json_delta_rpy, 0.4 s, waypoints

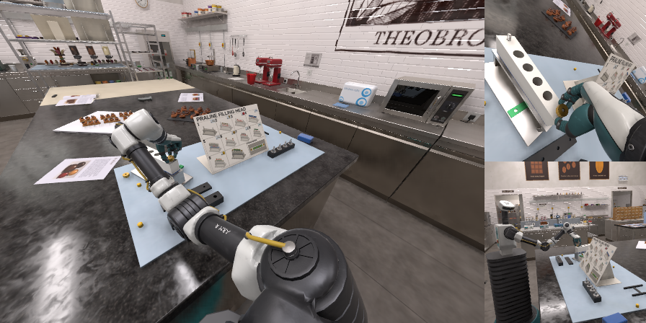R 605 -406 169, 1 0 -100, 43 -90 1, 28, tips 18 26 124, 27 68 127, 6 69 126, -10 43 56, -22 41 51. Base. Head -58 34. Camera 58 -79 564, 41 -70 -58, -85 -53 3

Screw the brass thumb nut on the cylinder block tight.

{"arm": {"position": {"x": 0.8, "y": 1.1, "z": -2.0}, "rotation": {"roll": 0.1, "pitch": 0.4, "yaw": 50.0}, "grip": 0.32, "thumb": {"thumb_x": -2.6, "thumb_y": -1.8, "thumb_z": 0.5}, "index": {"index_x": -3.5, "index_y": 2.4, "index_z": -2.0}, "middle": {"middle_x": -0.1, "middle_y": 1.0, "middle_z": -0.4}, "ring": {"ring_x": 0.0, "ring_y": -1.1, "ring_z": 5.7}, "little": {"little_x": 0.0, "little_y": -1.6, "little_z": 4.7}}, "base": {"forward": -0.1, "left": 0.0, "turn_left": 0.0}}
